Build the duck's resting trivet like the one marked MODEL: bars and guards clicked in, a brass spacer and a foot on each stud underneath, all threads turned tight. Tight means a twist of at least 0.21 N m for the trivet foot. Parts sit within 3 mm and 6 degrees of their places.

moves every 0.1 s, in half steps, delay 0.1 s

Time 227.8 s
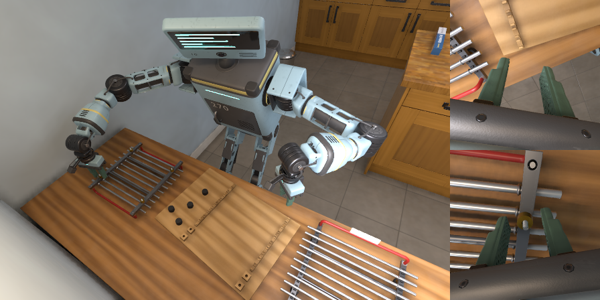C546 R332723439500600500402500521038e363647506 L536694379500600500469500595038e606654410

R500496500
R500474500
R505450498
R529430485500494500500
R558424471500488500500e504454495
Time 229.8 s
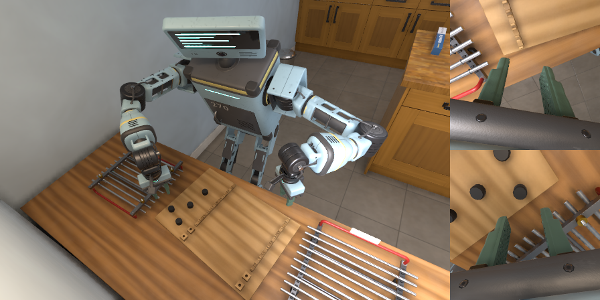C546 R421705395499600501410500457038e396637466 L537694379500600500469500595038e606654410

R508502497
hold
hold
R497520503
R495544509500504500500
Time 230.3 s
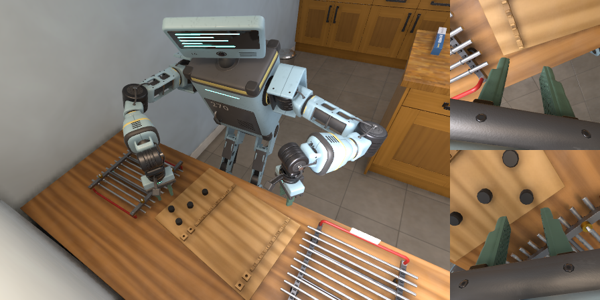C546 R422705394499600500410500457038e396637465 L536694379500600500469500595038e606654410

R492574514500508500500
R492594516498510499500
R495596513
R498582506500502500500
R500560500
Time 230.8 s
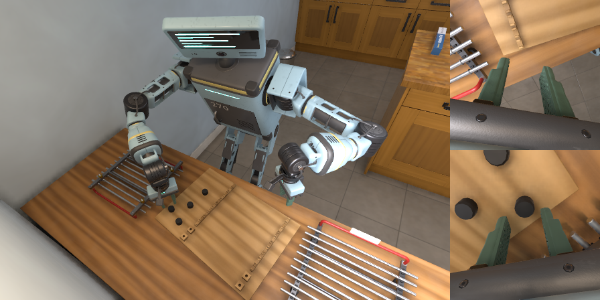C546 R420727398500600500408500462038e394647466 L536694379500600500469500595038e606654410

R500542500e508518495
R500520500
hold
hold
R500500500
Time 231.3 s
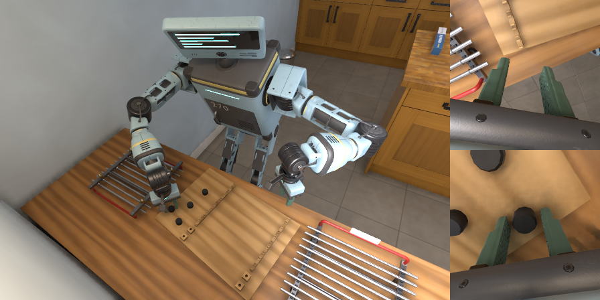C546 R420735398500600500408500462038e396652465 L536694379500600500469500595038e606654410

R500500500500500500462
hold
R501500498
hold
R500498500
R500482500
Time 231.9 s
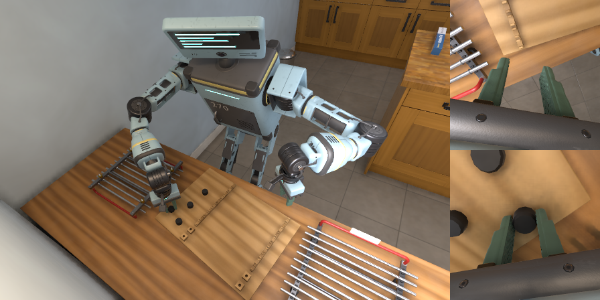C546 R420735398499600500408500462027e396652465 L536694379500600500469500595038e606654410

R500458500
R500430500
R499408502
R491394501
R477398504500502500500
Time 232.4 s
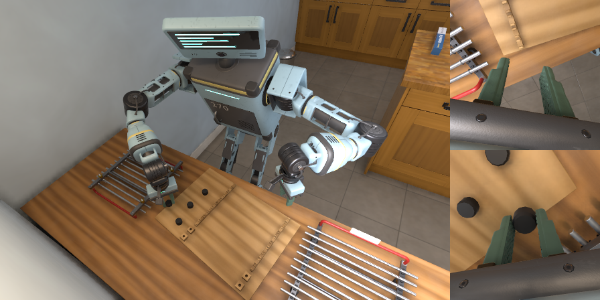C546 R420717398499600500408499462027e393641467 L536694379500600500469500595038e606654410

R445430509501508498500
R414466512503512499500
R398490514502512501500
R401498513500510500500
R425502510500508500500e479498522
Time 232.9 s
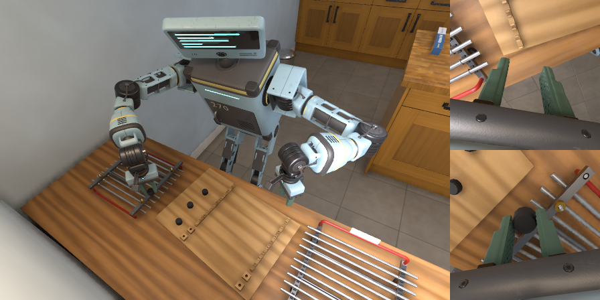C546 R403704400500600501405500469027e386636473 L536694379500600500469500595038e606654410

R452502507
R478502502499502502500
R491502501
hold
hold
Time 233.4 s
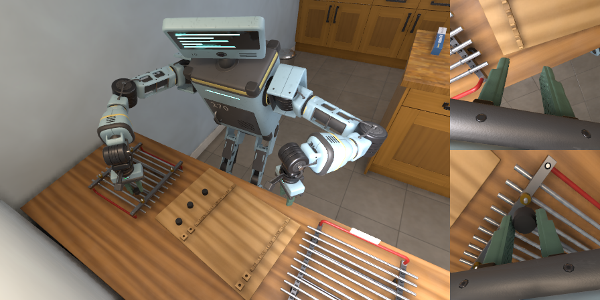C546 R391705402500600500404500473027e382637477 L536694379500600500469500595038e606654410

R500520500
R500540500
R500550500
R500546500
R500534500
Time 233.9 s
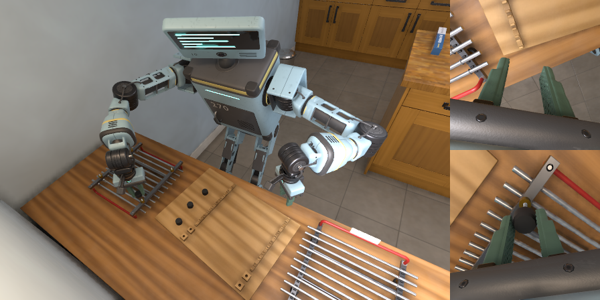C546 R391713402500600501404500473027e382642476 L536694379500600500469500595038e606654410

R500522500
R500518500
R502520501
R500514500
hold
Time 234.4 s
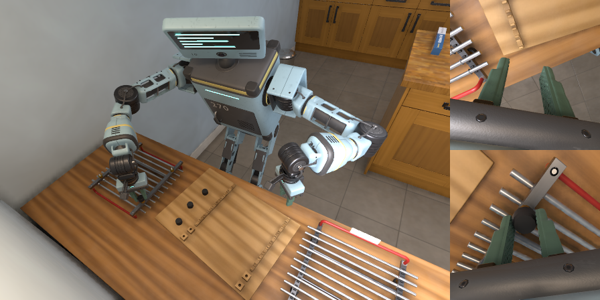C546 R391719402500600500404500473027e383644475 L536694379500600500469500595038e606654410

hold
R500500500
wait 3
R500500500500500500511
hold
hold
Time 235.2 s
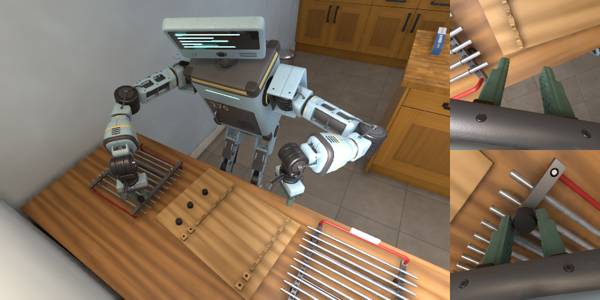C546 R391719402500600500404500473038e383644475 L536694379500600500469500595038e606654410

hold
R500492500
R500474500
R509450499500498500500
R534432500500492500500
R565434497500486500500
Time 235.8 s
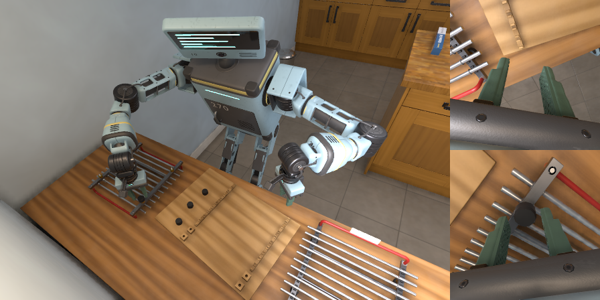C546 R393712402500600500404500471038e382639476 L536694379500600500469500595038e606654410

R596462494500478500500
R617490491500472500500
R623500492500470500500
R622500494500472500500
R618500494500476500500e556492459
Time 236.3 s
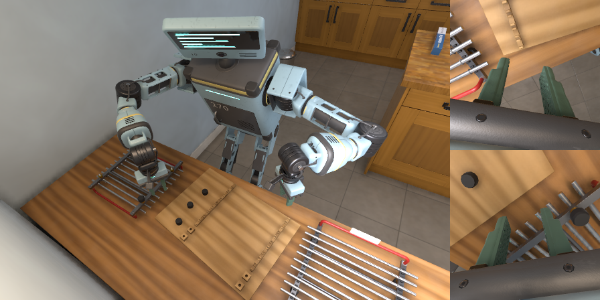C546 R418704400499600500412499452038e390636470 L536694379500600500469500595038e606654410

R605500493501480498500
R579500496501484498500
R548502499500490500500
R520500499
hold
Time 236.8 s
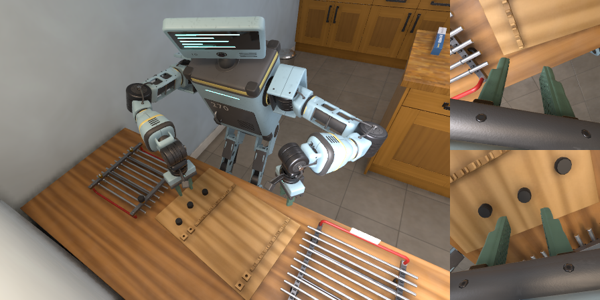C546 R443705399499600500422499438038e402635462 L536694379500600500469500595038e606654410

hold
R497522503500496500500
R493546506500490500500
R489576511501482498500
R487596512500478500500
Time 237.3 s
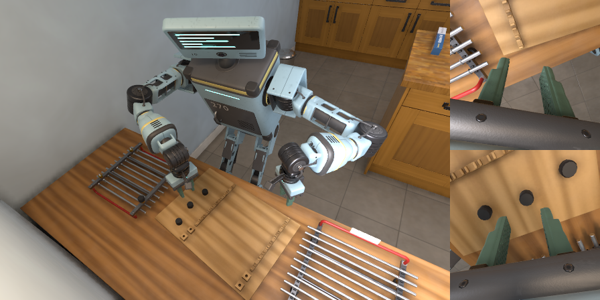C546 R442711400499600500425499434038e401640462 L537694379500600500469500595038e606654410

R491596512500484500500
R496582505
R499562502
R500542500
R500520500
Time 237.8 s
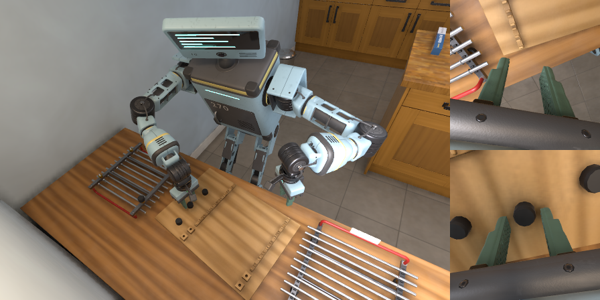C546 R440732402500600500432500427038e401651462 L536694379500600500469500595038e606654410

hold
R500500500
hold
R500500500500500500462
R501500498
hold
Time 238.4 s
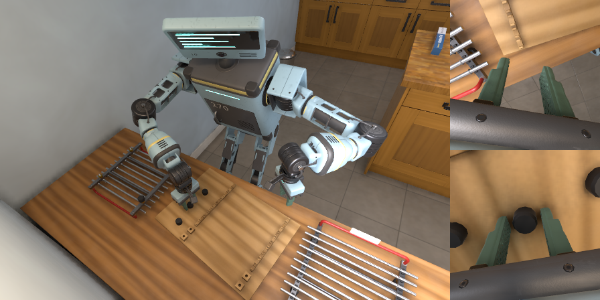C546 R440735402500600500432500427030e401652461 L536694379500600500469500595038e606654410

hold
R500496500
R500478500
R498454499
R500424500e492450503
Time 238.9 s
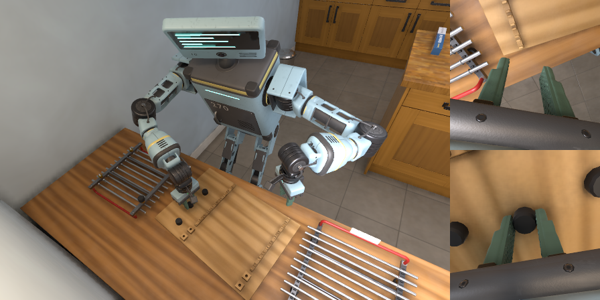C546 R440732402500600500432500427026e400650462 L536694379500600500469500595038e606654410

R499402504
R492392516
R480400535
R462434565
R448470591502498501500
